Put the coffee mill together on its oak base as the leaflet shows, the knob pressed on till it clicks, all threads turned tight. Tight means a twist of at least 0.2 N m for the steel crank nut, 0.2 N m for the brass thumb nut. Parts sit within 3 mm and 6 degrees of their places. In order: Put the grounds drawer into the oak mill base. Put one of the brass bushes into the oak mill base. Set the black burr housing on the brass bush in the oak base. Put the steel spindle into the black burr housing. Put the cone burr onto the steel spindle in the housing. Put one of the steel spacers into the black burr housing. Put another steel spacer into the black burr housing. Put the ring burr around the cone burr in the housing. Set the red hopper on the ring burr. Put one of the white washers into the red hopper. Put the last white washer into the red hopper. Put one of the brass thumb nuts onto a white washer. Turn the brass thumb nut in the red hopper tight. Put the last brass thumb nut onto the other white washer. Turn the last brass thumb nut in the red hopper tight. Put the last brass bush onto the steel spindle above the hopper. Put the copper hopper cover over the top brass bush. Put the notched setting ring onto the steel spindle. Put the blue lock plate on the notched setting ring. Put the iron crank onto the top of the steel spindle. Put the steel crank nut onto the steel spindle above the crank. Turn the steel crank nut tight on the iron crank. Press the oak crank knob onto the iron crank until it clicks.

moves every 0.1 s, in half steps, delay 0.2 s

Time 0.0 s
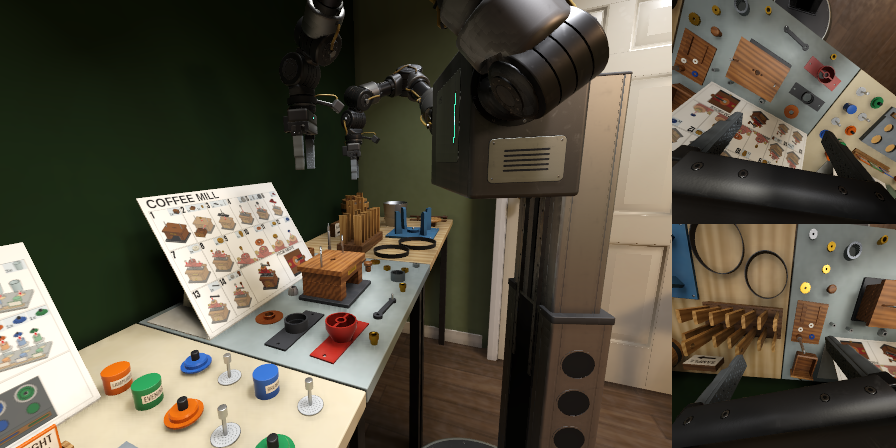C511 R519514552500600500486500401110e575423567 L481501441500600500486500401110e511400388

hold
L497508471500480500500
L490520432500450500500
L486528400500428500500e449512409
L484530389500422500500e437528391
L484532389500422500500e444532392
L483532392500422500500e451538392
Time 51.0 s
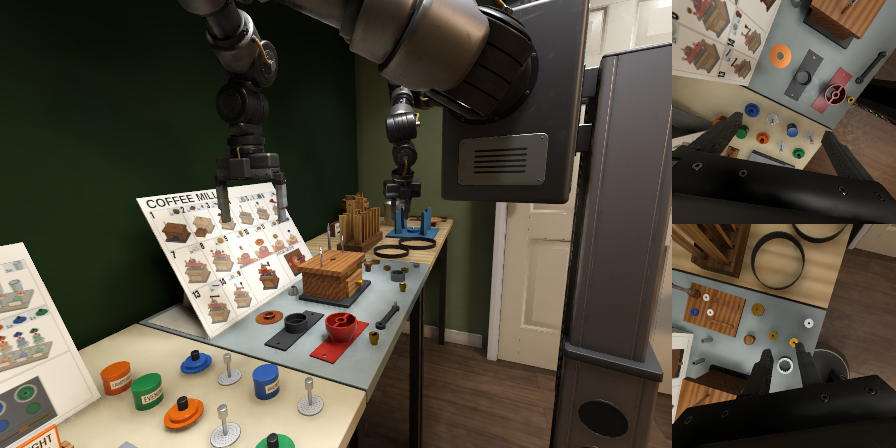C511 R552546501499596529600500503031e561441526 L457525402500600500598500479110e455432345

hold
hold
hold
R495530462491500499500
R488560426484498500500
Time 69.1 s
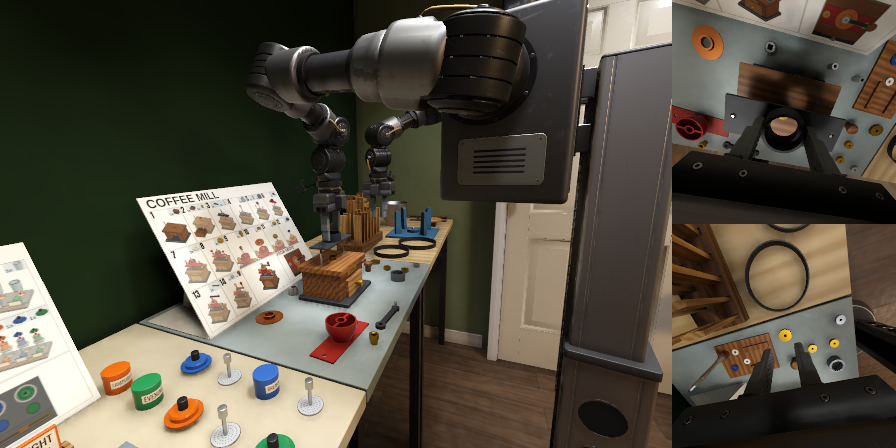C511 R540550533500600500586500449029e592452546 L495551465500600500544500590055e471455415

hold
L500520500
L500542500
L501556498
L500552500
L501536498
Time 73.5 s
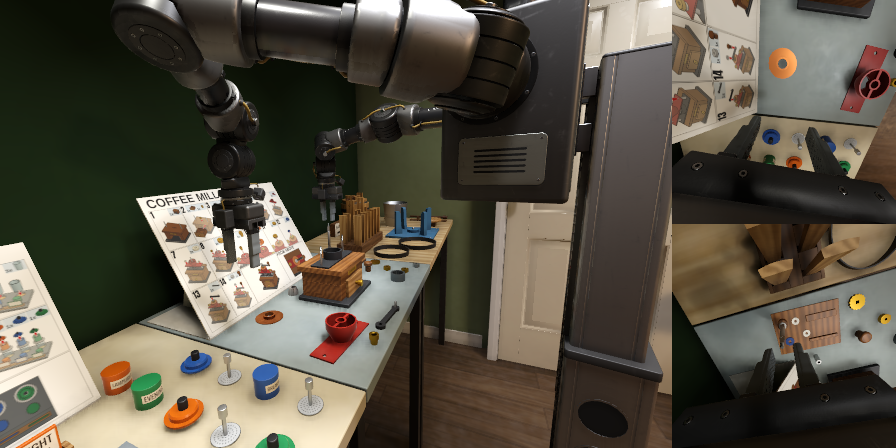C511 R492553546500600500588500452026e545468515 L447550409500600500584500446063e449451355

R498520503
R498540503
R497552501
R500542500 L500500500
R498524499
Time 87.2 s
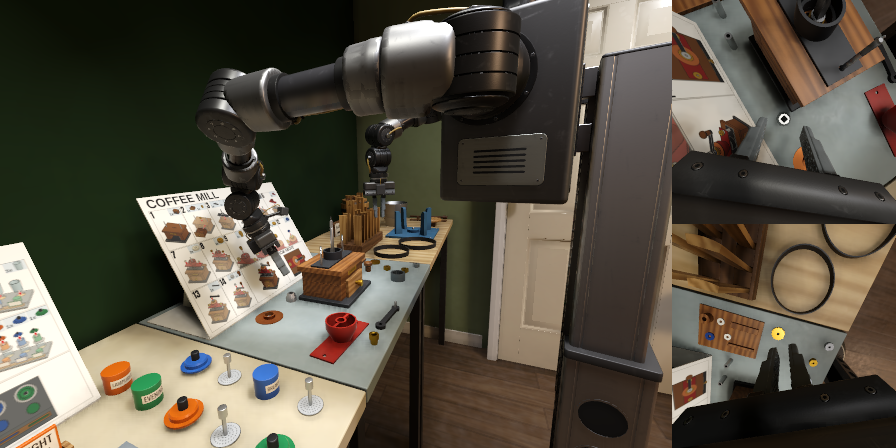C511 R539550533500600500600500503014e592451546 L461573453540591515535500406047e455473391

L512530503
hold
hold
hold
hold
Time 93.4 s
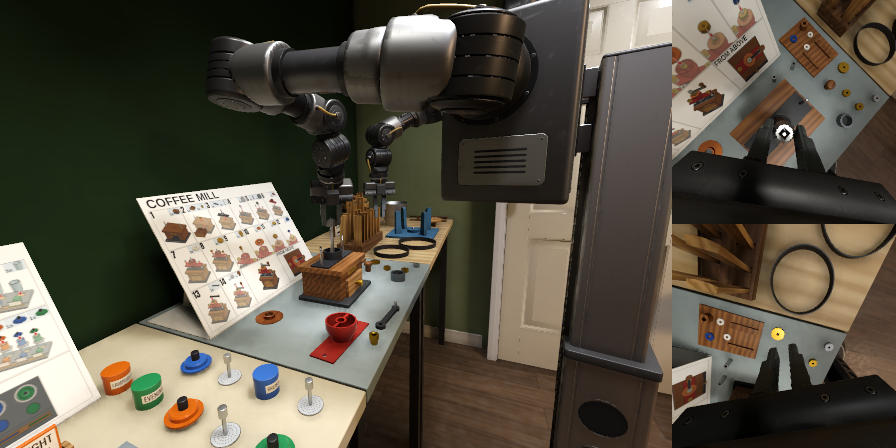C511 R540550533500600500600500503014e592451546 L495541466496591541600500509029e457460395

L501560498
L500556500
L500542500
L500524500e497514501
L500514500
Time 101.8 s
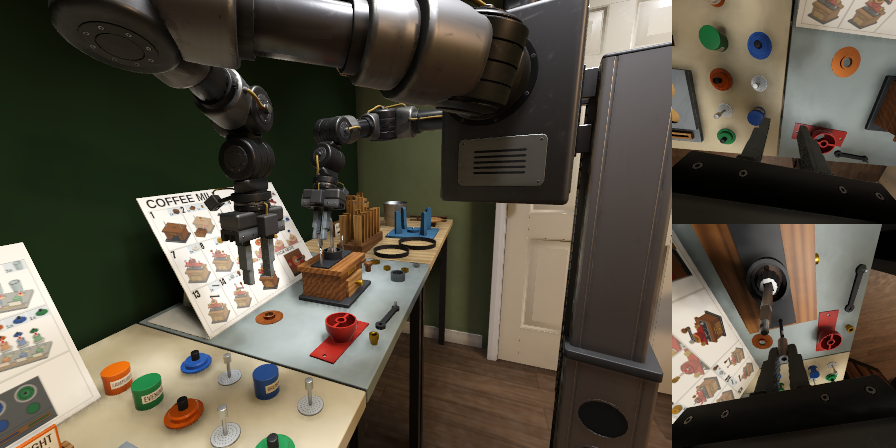C511 R487548448486595471590500456012e541470509 L461550386500600500555500584038e450458331

hold
hold
hold
R500540500
R500574500
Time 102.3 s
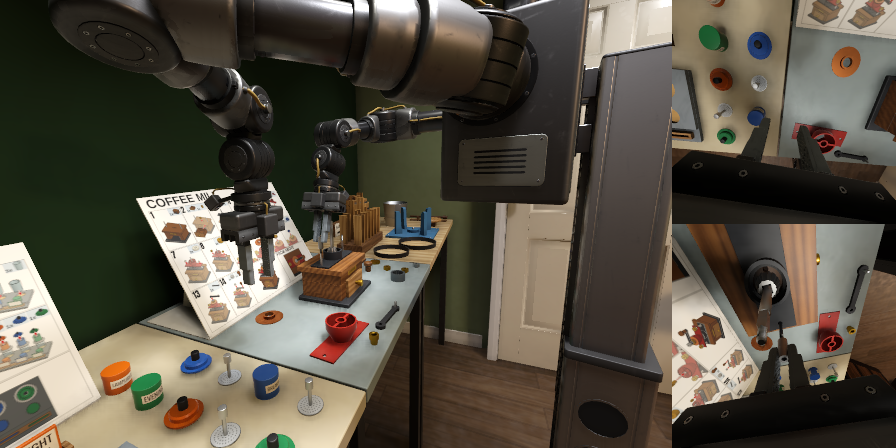C511 R487549448486595471590500456012e541471509 L461550386500600500555500584038e450458331

R500566500
R500532500
R500508500
hold
hold
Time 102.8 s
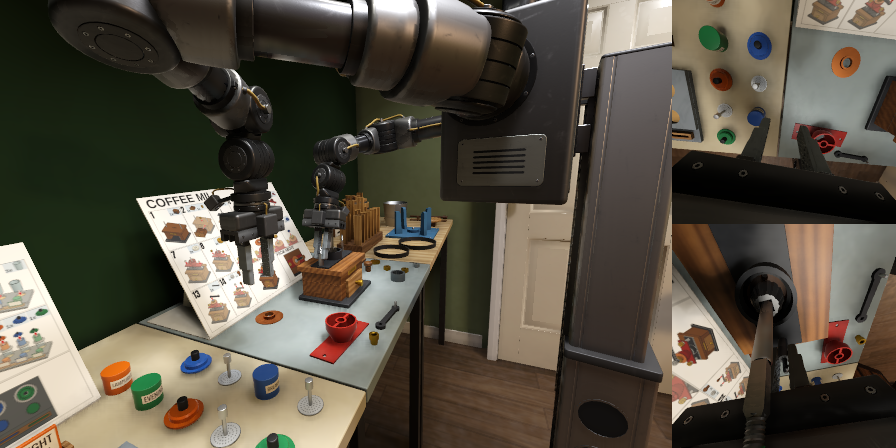C511 R486561448486595471590500456012e540479508 L461550386500600500555500584038e450458331

hold
R500500500
R500500500500500500510
hold
hold
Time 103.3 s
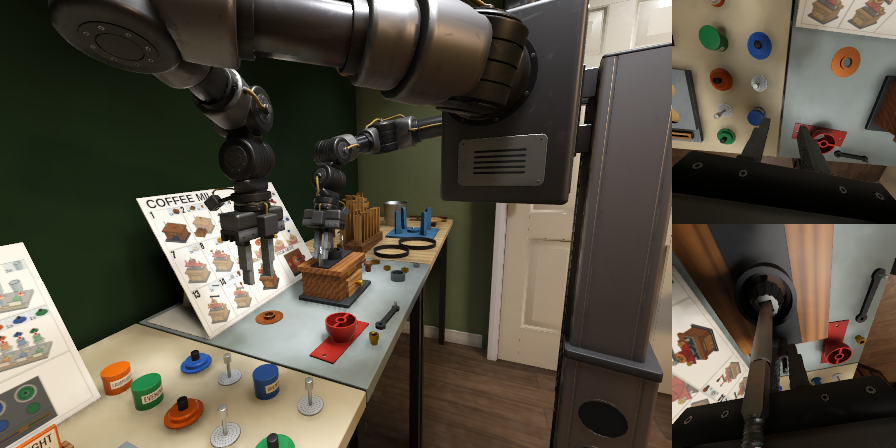C511 R487561448486595471590500456012e540479508 L461550386500600500555500584038e450458331

hold
R500488500
R502464501
R496434502503500499506
R490408506507500497500
R468408518510500494500
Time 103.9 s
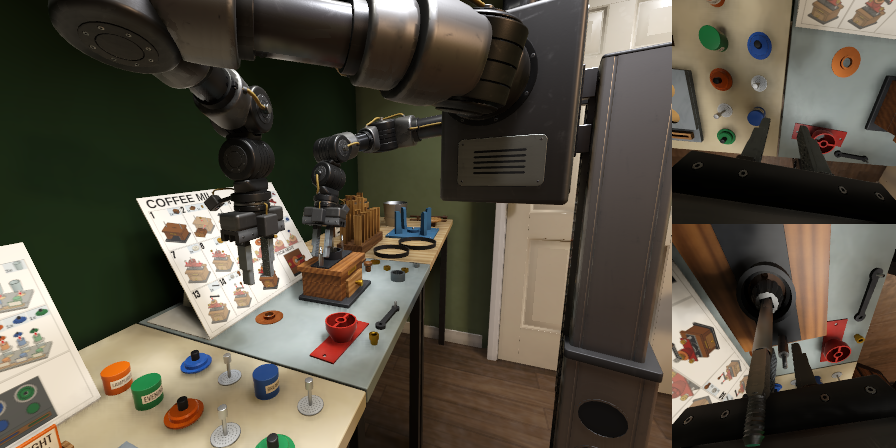C511 R487558448486595471590500456022e540477508 L461550386500600500555500584038e450458331

R438428533510500494500e476428451
R426468554510500494500e474454445
R437504579510500494500e481480458
R469530595510500494500
R507544602509500496500
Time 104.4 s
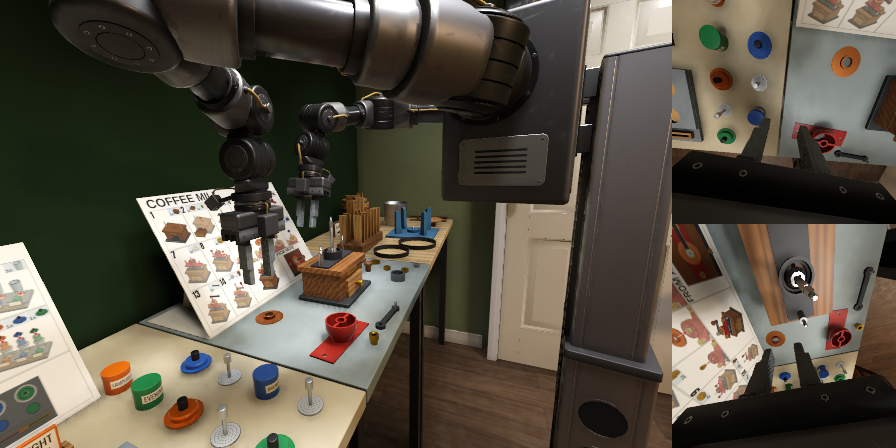C511 R476540455489597478590500456028e536461500 L461550386500600500555500584038e450458331

R536550600511500497500
R546552602511500497500
R548552599512500495500
R548552596510500494500
R546554595510500494500
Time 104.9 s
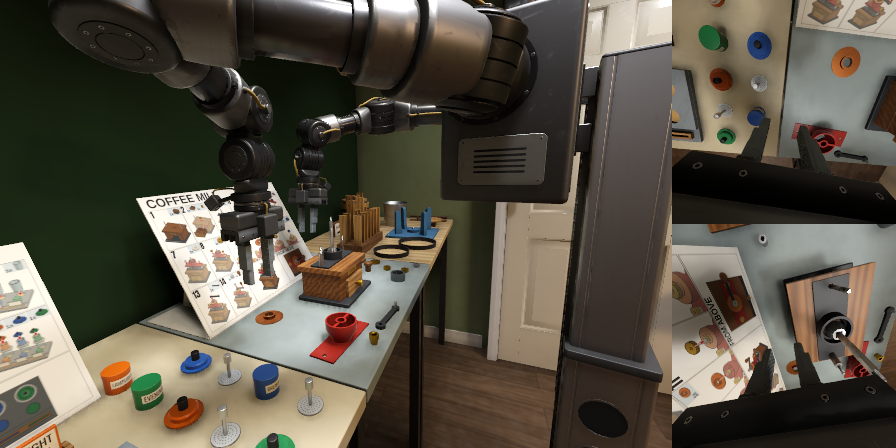C511 R477550480494599487590500456028e539464505 L461550386500600500555500584038e450458331

R545558592510500494500
R541568583512500495500
R537584571512502495500e511542513
R524584547509500496500
R511572525
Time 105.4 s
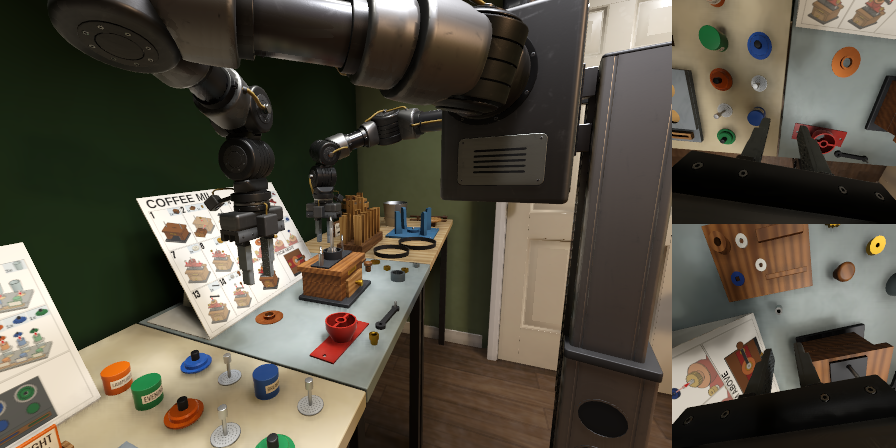C511 R489566504498600496590500456028e546472516 L461550386500600500555500584038e450458331

R503548507
R502522501
hold
hold
hold
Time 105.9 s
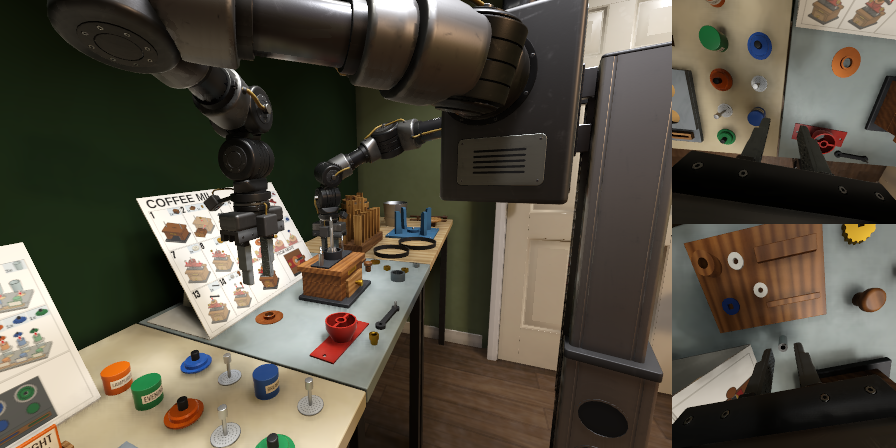C511 R493581511500600500590500456028e546481515 L460550386500600500555500584038e450458331

R497522501
R497544501500502500500
R500542500
R500522500
hold
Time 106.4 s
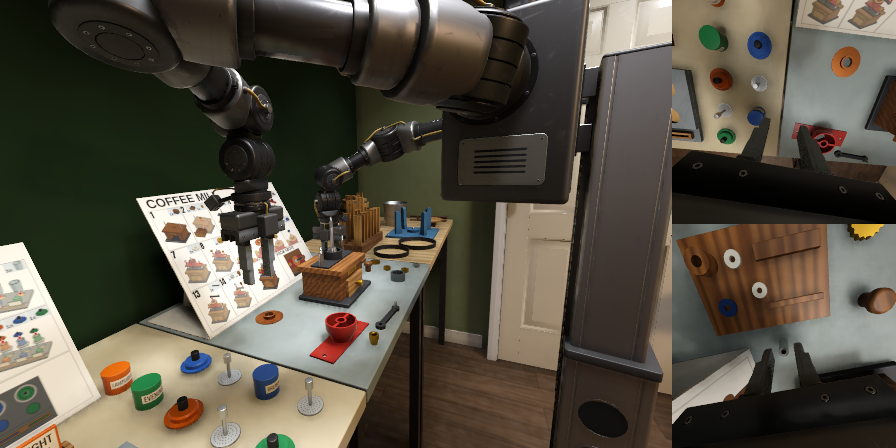C511 R492586511500600500590500456028e545485513 L461550386500600500555500584038e450458331

hold
R500500500500500500479
hold
R500500500
hold
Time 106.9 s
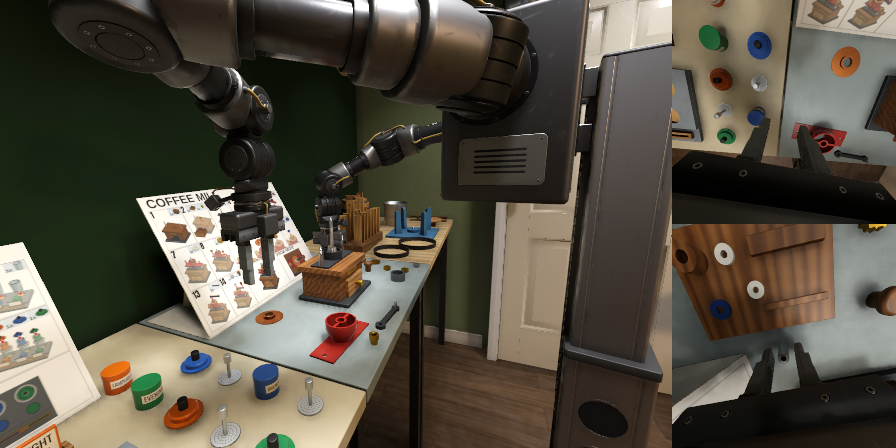C511 R492588511500600500590500456028e545487512 L461550386500600500555500584038e450458331

hold
hold
R500470500
R501438498
R502410492
R509398482e511426525
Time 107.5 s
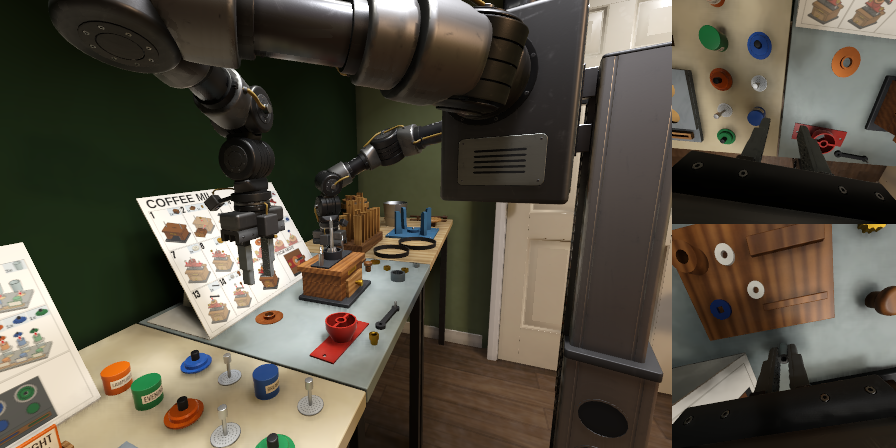C511 R492587511500600500590500456012e545486513 L461550386500600500555500584038e450458331

R514392462e510420522
R519400444e511430516
R524412428e505438503
R526420420e501430494
R528424417e496430484
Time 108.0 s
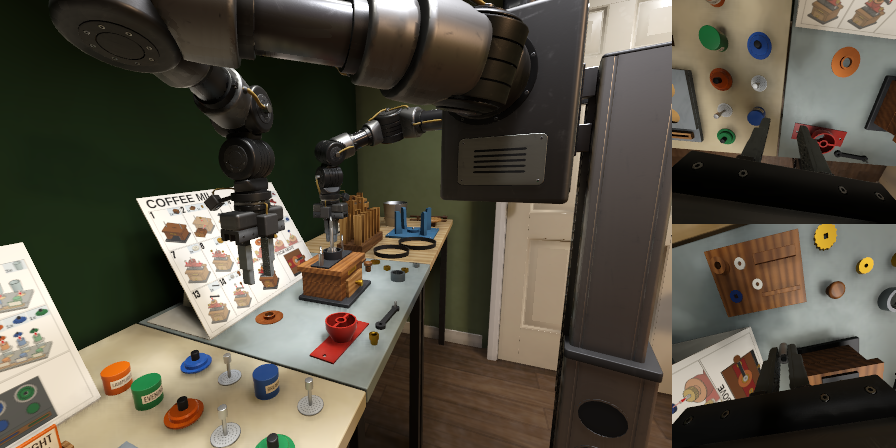C511 R495561504499600500590501456012e548467519 L461550386500600500555500584038e450458331

R528428417e496432479
R524448428e492444474
R518472446e493464480
R510490471
R503498490
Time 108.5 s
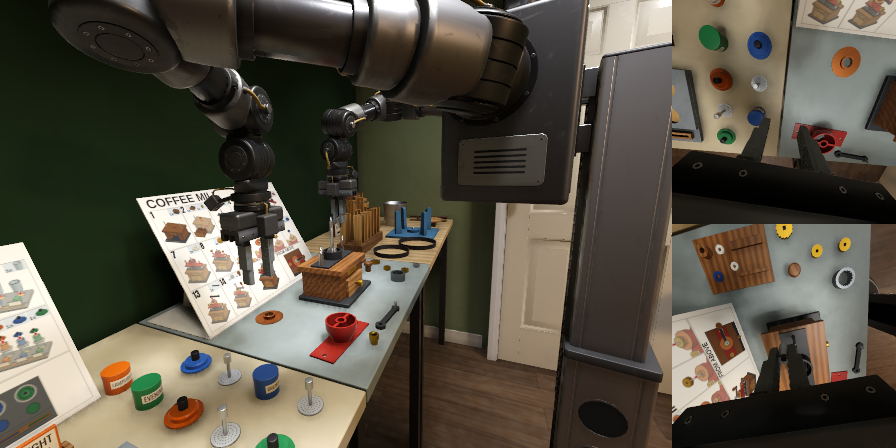C511 R501543484500600501590501456012e548450516 L461550386500600500555500584038e450458331

hold
hold
hold
hold
hold
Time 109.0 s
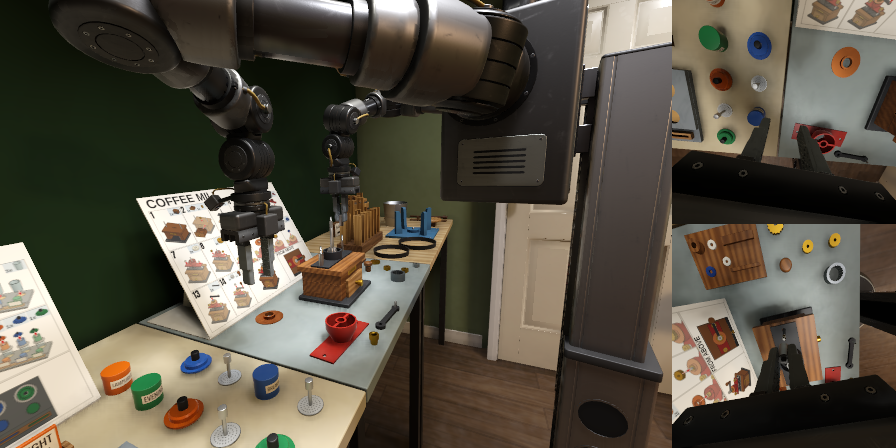C511 R502542480500600500590500456012e547449514 L461550386500600500555500584038e450458331

R500502500
hold
R501500498
hold
hold
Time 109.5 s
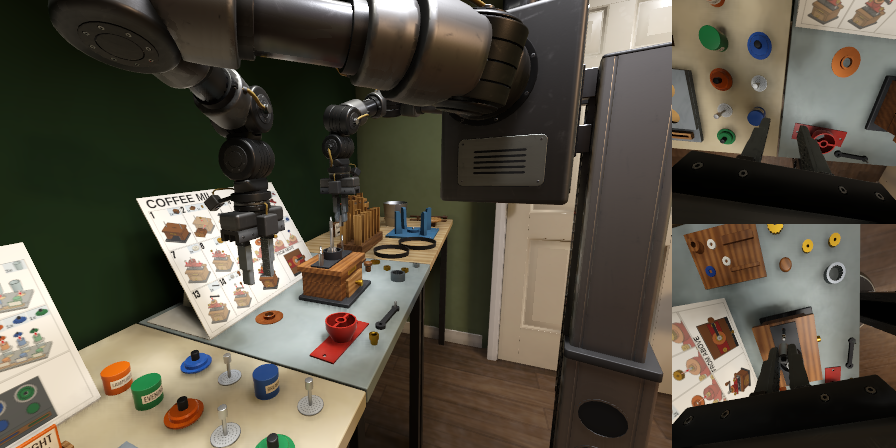C511 R502542480500600500590500456012e547449514 L461550386500600500555500584038e450458331

hold
R500512500
R499524502
R499532502
R499530502
R502526501
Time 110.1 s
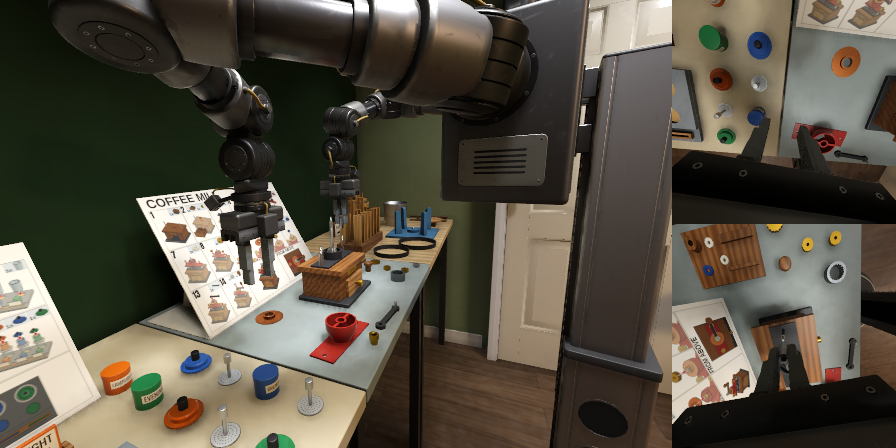C511 R502544480500600500590500456012e547451514 L461550386500600500555500584038e450458331

R502518501
hold
hold
hold
R501540498
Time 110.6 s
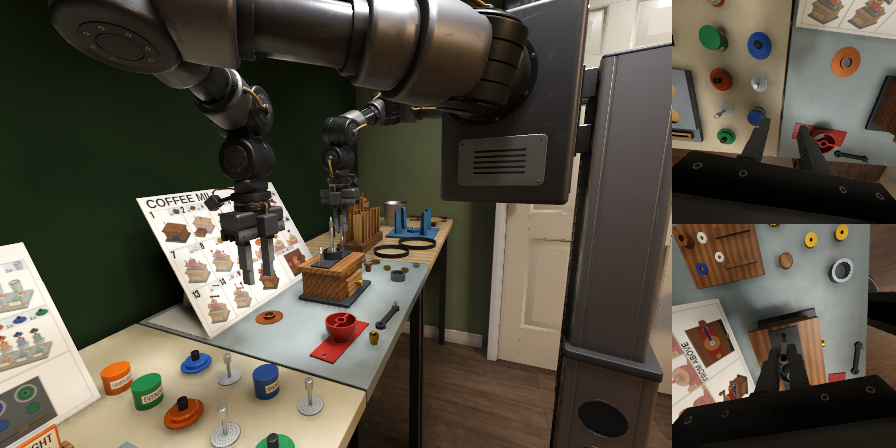C511 R502550480500600500590500456012e546455514 L461550386500600500555500584038e450458331

R500576500
R500568500
R500534500
R500510500
hold
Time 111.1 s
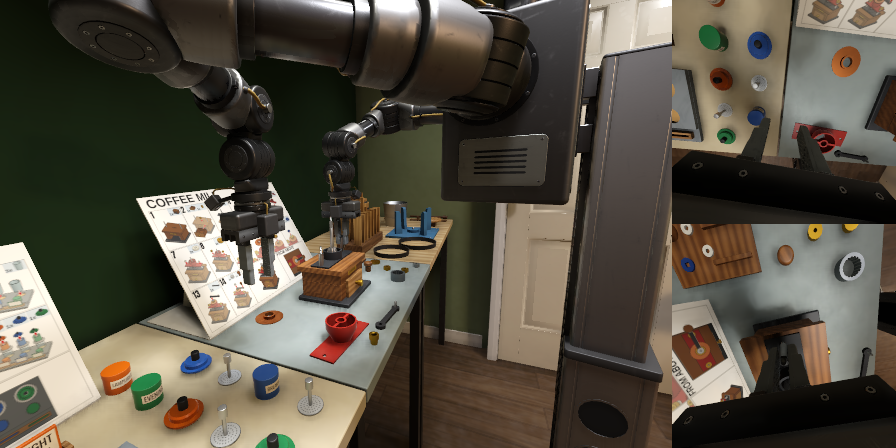C511 R502561480501600500590500456012e544463514 L461550386500600500555500584038e450458331

hold
hold
hold
R500500500500498500510
hold
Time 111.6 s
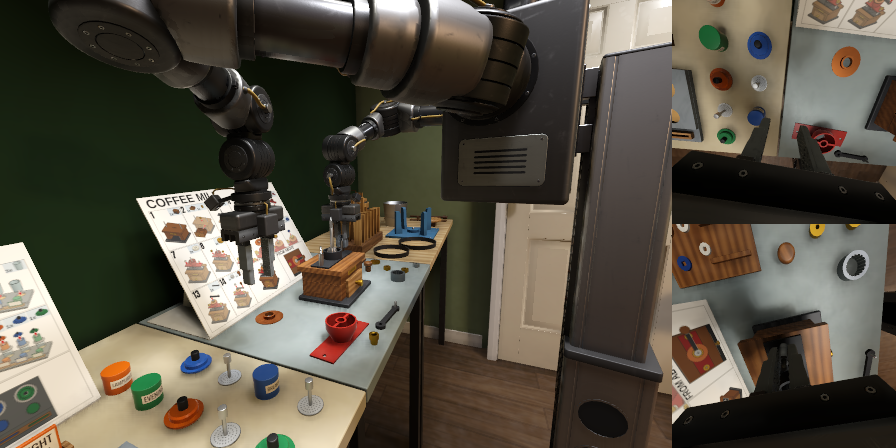C511 R502562480500600500590500456012e544464514 L461550386500600500555500584038e450458331

hold
hold
R502486501
R502464501e505468503
R516466512504504498540e507466504
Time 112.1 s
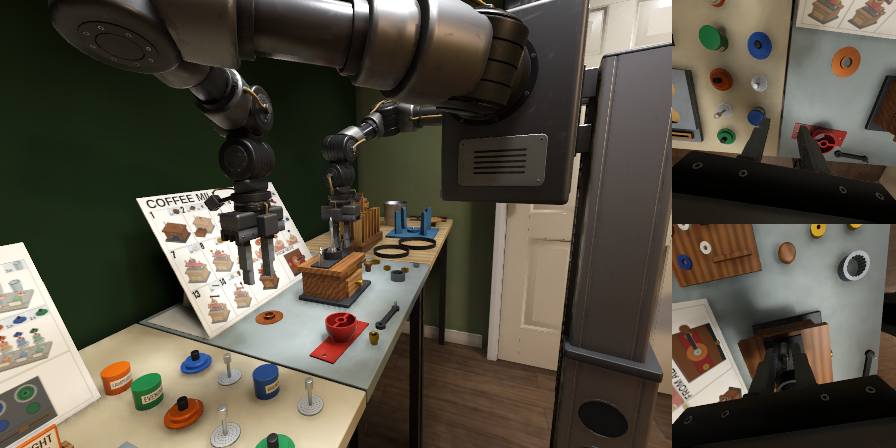C511 R502562480500600500590500456022e544464514 L461550386500600500555500584038e450458331

R544500536513510494500
R569530553521514489500
R580546561524514487500
R581546548523514486500
R584544531523514486500
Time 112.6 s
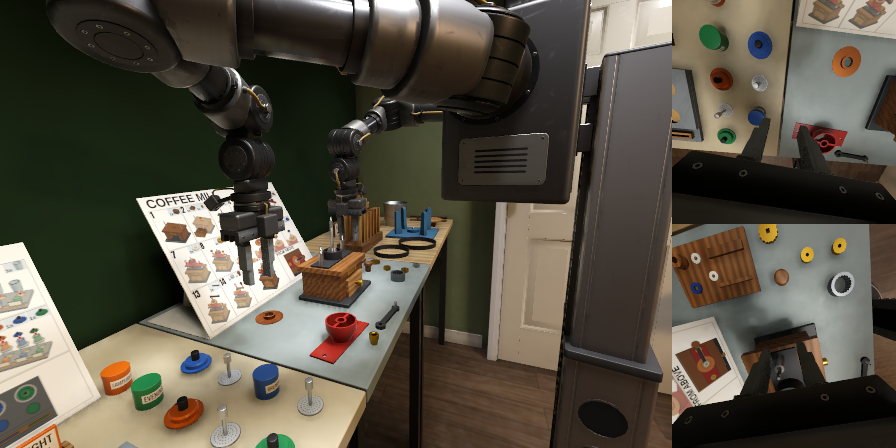C511 R510559486504600508587500451042e546460516 L461550386500600500555500584038e450458331

R586544507524514484500e478520475
R586542484522514483500e463516452
R583540470522516483500e458528442
R576540462521516484500e454532429
R565540464516510489500e463534436
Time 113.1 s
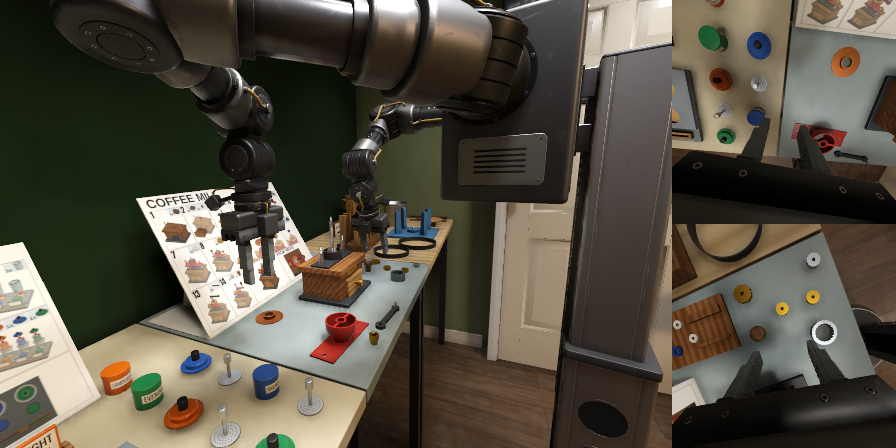C511 R532571491519595526580500441062e543467512 L461550386500600500555500584038e450458331

R544536473507504492500
R529530482502502497500
hold
hold
hold
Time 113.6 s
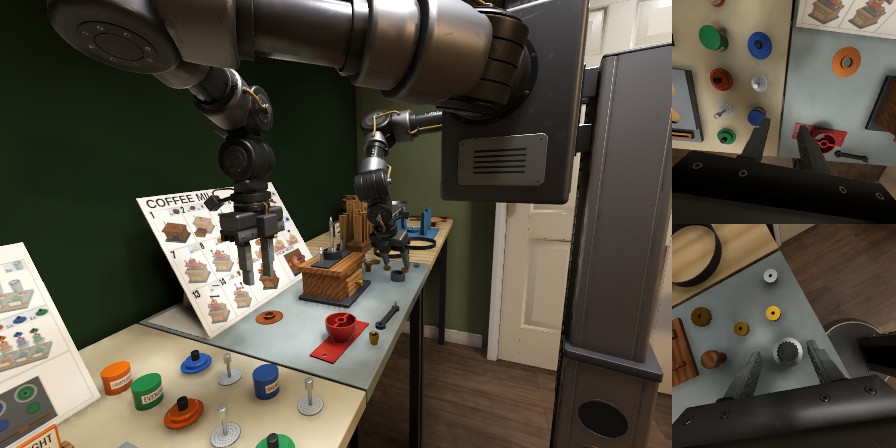C511 R546581483530589534575500434062e536475500 L461550386500600500555500584038e450458331

hold
hold
R500500500
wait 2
R499500502
hold
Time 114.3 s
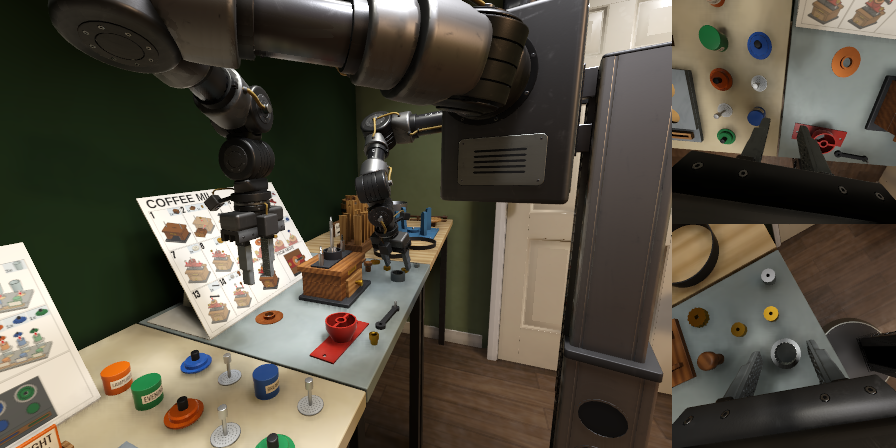C511 R547581483530589534575500434062e536476500 L461550386500600500555500584038e450458331

hold
R502500501
R502504501
R502520501
R502536501
R502534501
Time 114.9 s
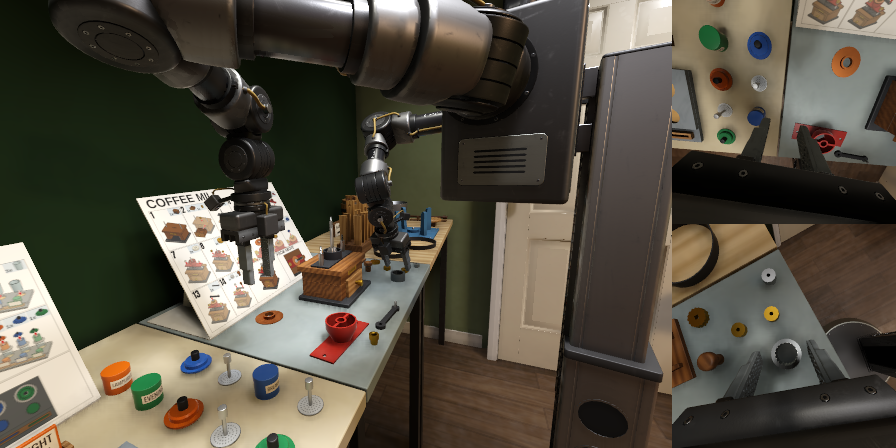C511 R547582484530589534575500434062e536476500 L461550386500600500555500584038e450458331

R503520499
R500508500
hold
hold
R501500498500500500474
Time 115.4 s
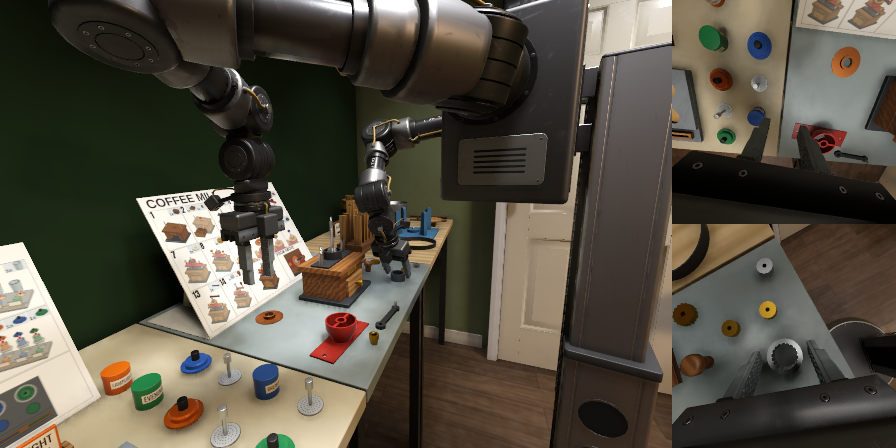C511 R547588484530589534575500434062e536482499 L461550386500600500555500584038e450458331

hold
hold
R500498500
hold
hold
hold
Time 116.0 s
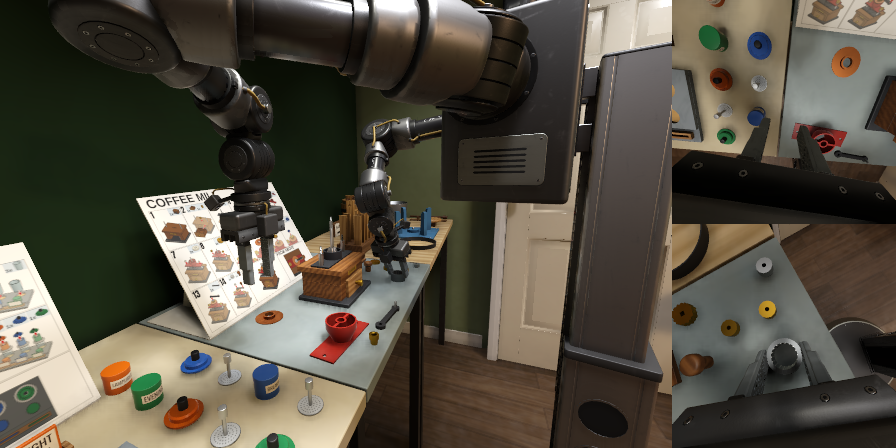C511 R547588484530589534575500434044e536482499 L461550386500600500555500584038e450458331

R500500500500500500490
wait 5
R500470500
R496440500500494500500
R474422494500468500500e484426479
R453420486500438500500e476418453
R436418478501420498500e477418445
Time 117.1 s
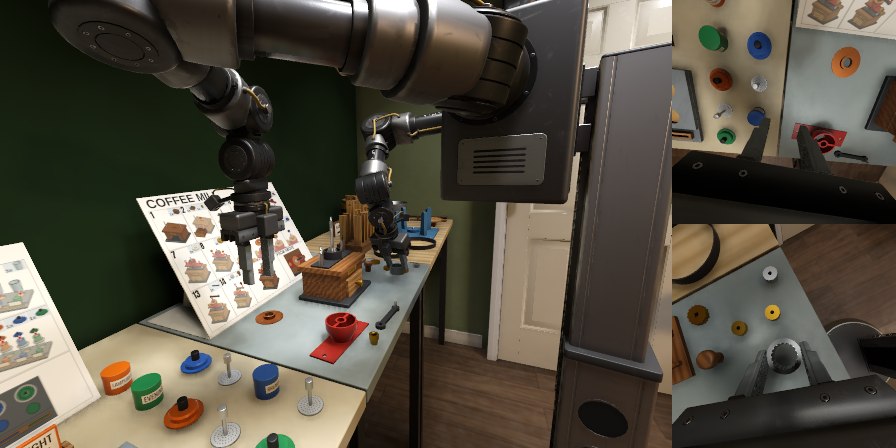C511 R546580484528589535578500438044e536477500 L461550386500600500555500584038e450458331

R434418477501418498500e486418452
R434418477500418500500e496416463
R434418477500418500500e505414473
R435420476500418500500e513418482
R434418475500418500500e523418497
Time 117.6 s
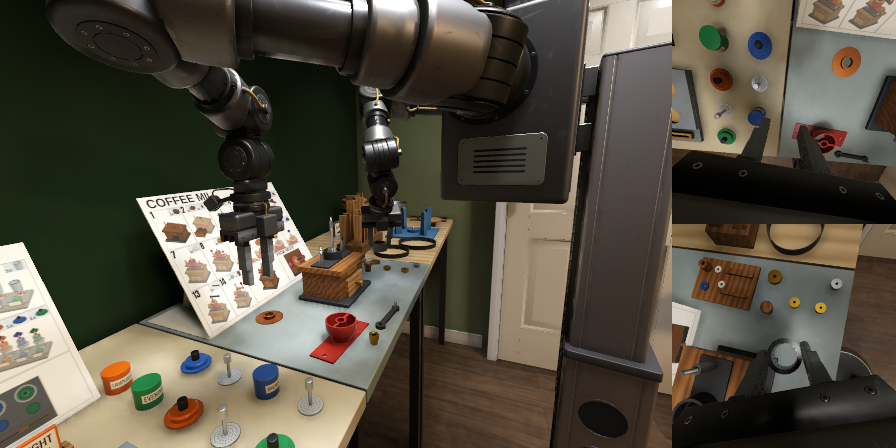C511 R529559478499589545600500503044e532455489 L461550386500600500555500584038e450458331

R433418472500416500500
R434420470499418502500
R436420471499418502500
R436420471500418500500
R430430470500418500500
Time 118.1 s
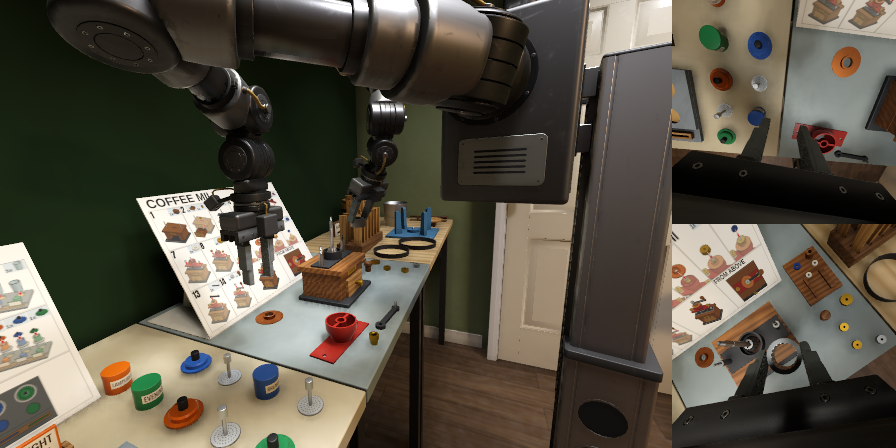C511 R512538471468589532571500570044e538435490 L461550386500600500555500584038e450458331

R427448470499422502500e540492561
R437482481499450502500
R456514495500480500500
R477522500
hold
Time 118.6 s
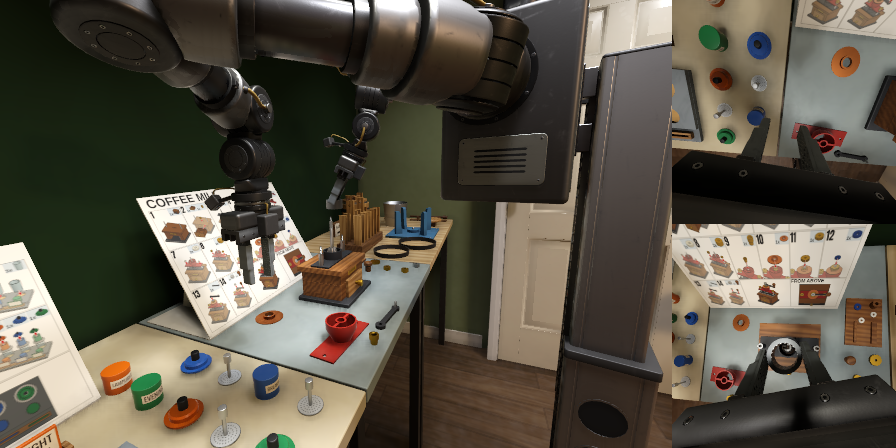C511 R495526465456589509520500598044e548429504 L461550386500600500555500584038e450458331

hold
hold
hold
hold
R500532500
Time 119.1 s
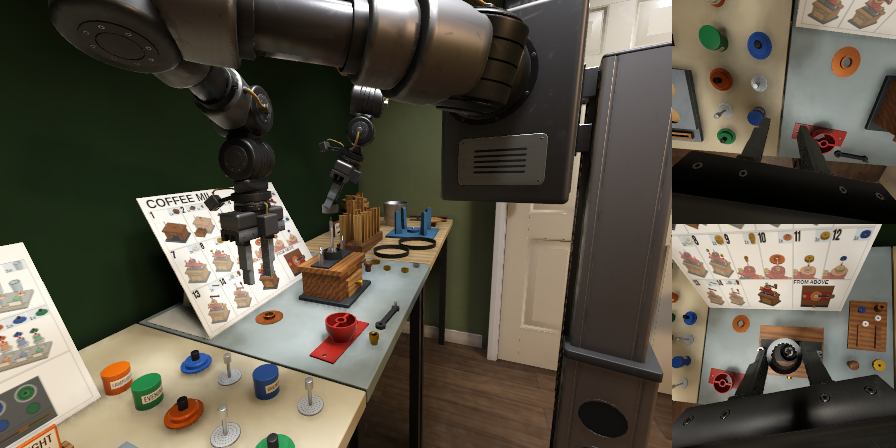C511 R493528465456589509519500598044e547432504 L461550386500600500555500584038e450458331

R500564500
R500580500
R500580500499500502500
R502578501e479562497
R502574501
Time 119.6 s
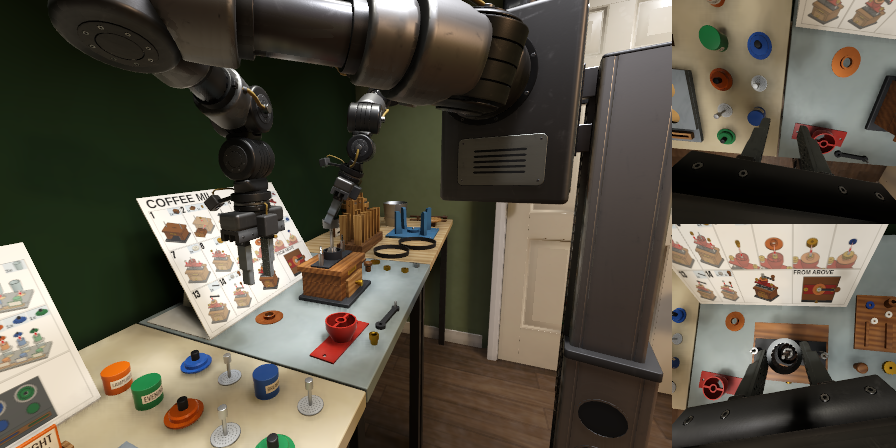C511 R493541465456589509519500598044e543441505 L461550386500600500555500584038e450458331

R501552498
R500526500
hold
R500500500
hold
